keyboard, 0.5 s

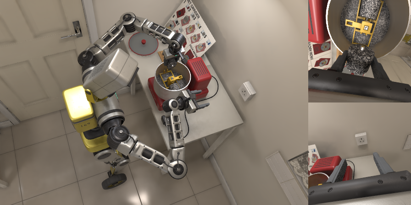R 336 1159 631, 85 34 40, 42 1 -91, 70. L 187 1222 896, -4 99 9, -93 0 -37, 59. Base. Camera 1491, 7 89 46, 100 -7 0

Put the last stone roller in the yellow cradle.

L> f63 s8 x10
